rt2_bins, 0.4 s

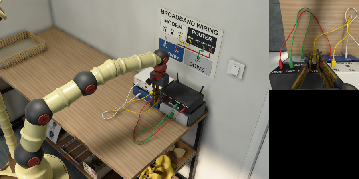R 752 85 133, 0 -1 -100, -34 94 -1, 14. Camera 24 -1048 1277, 36 69 -62, 89 -45 0

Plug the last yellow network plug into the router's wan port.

0 129 129 128 128 128 128 255
